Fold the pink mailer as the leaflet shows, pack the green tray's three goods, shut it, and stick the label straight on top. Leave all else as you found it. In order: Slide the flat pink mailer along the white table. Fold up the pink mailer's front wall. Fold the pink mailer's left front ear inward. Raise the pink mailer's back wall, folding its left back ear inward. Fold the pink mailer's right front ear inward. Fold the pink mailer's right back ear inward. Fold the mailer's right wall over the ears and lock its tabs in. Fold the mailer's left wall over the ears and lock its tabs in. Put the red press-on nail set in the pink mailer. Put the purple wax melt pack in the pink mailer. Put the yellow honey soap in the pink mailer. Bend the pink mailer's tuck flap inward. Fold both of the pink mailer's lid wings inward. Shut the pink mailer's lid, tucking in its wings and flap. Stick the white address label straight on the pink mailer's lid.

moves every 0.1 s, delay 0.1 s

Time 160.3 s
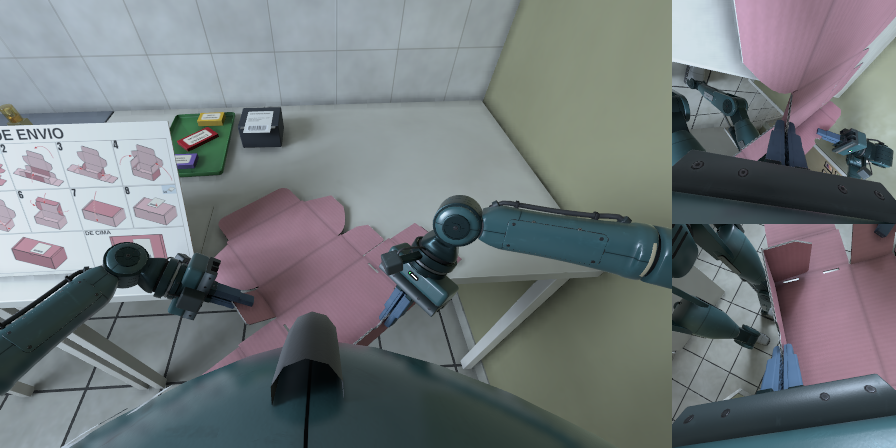C549 R518632306459587472439498580003e606570287 L457641318580560495558425532002e387593252 E496549

R498501509499509500500 L508491523521508517500
R497500510500510501500 L510491525523509517500
R497500511500511501500e501497500 L511492526524509516500
R497499512499511501500 L512493526524509516500
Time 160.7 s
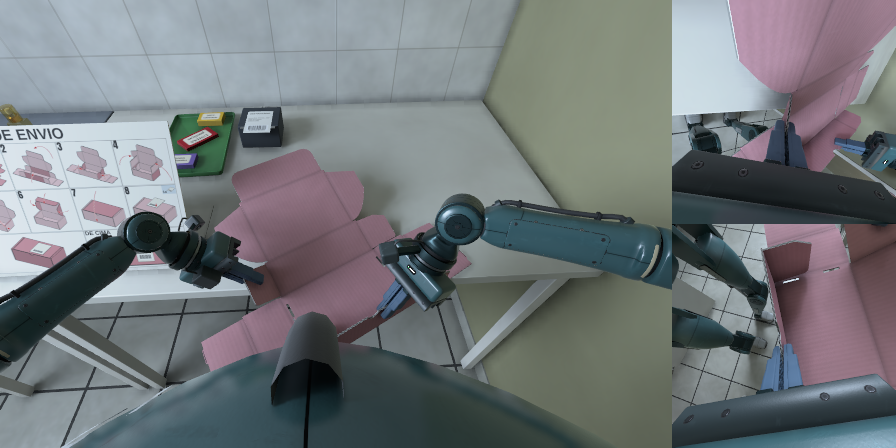C549 R517633310456587478453498588003e607570287 L461637328562578508578437499002e388590260 E496549

R497499513499512501500 L513494527524508516500
R496500513500513501500 L515496526524506516500
R496500513500513501500 L516497525524504515500
R496500513500513501500 L516499523525503513500
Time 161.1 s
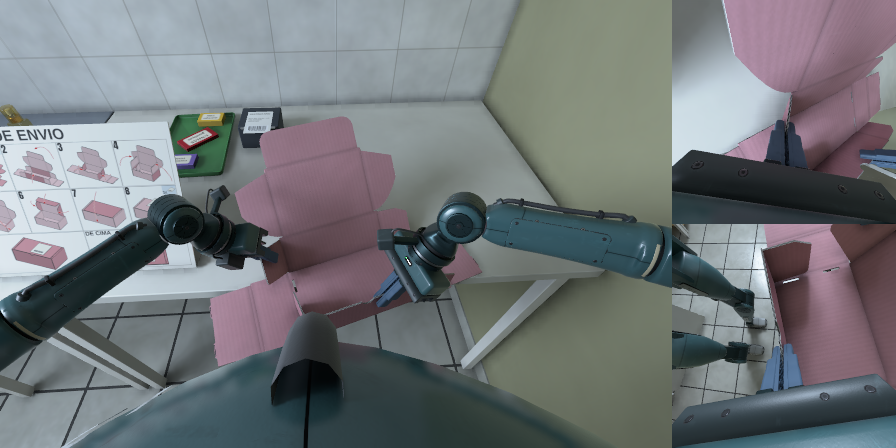C549 R515632316452587487471498596003e607570287 L467635340543585531589464472002e393591267 E496549

R496501513500513500500 L515500523525502511500
R496501513500513500500 L515501522520499509500
R496501513501512500500 L516502523515496507500
R496501512501512500500 L515503522512494505500
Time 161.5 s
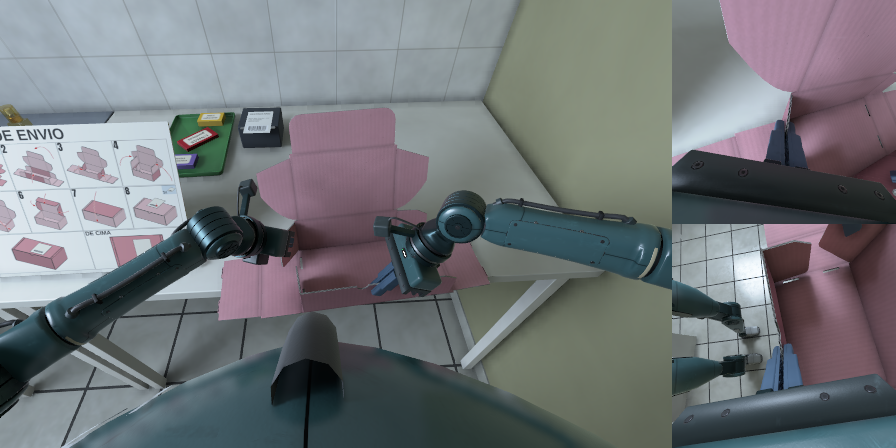C549 R514632322450586497491498600003e607571287 L474635350530577556593489466002e402595270 E496549

R496501511500511500500 L514503519511493504500
R496501511500510500500 L514502518509491503500
R497501510500509499500 L514502517506490502500
R497501508500508499500 L513502514504490501500
